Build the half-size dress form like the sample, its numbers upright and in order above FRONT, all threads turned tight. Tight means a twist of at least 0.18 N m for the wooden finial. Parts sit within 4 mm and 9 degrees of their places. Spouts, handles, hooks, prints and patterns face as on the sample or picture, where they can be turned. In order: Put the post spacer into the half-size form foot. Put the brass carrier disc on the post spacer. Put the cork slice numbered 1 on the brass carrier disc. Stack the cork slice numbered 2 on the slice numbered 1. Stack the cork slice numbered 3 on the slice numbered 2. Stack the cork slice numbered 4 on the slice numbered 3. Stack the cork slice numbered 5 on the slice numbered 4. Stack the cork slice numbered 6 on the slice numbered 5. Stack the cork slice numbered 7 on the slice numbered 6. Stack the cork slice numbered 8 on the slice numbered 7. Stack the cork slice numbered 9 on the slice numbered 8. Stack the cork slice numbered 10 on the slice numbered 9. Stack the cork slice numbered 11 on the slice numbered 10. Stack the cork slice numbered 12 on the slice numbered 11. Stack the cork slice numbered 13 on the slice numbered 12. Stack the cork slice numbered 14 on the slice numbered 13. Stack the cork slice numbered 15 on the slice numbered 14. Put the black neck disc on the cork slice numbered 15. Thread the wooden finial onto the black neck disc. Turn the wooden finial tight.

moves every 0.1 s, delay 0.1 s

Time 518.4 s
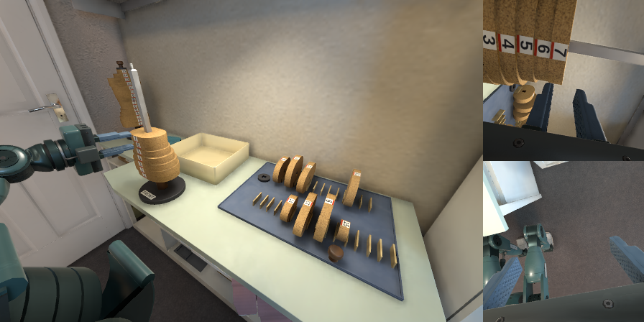C528 R614553233501600500582499443110e615522162 L427545365564511576515401501026e385576259 E534528

L546500494498512514510e492482519
L547500498499512514500e492478525
L546501503500512514500e493476531
L546502507501511513500e496474536
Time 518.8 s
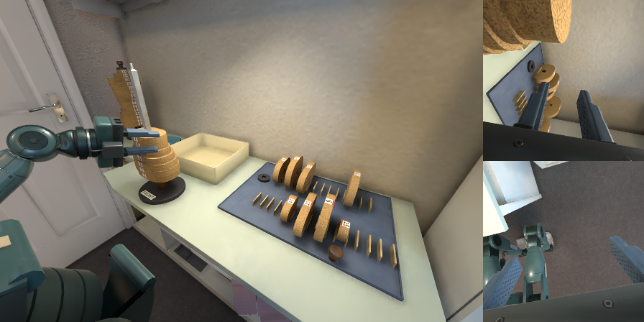C528 R614553233501600500582499443110e615522161 L445545364572525565534406499036e383569266 E534528

L546502510501511514500e500475542
L545503513501511514500
L545505516502511514500
L544506519502510514500
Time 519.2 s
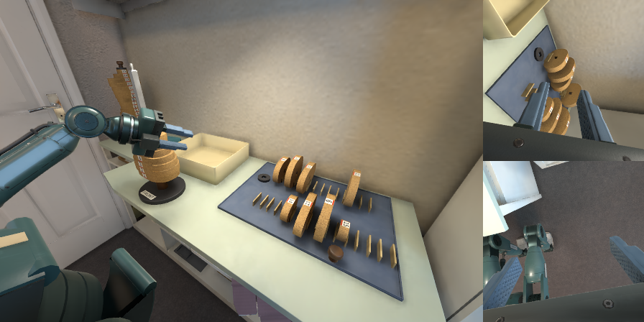C528 R614553233501600500582499443110e615522161 L468547370575542551554417489036e384555289 E534528

L543507521503510515500
L543508522503510515500
L543510524504509515500
L543511525504509515500
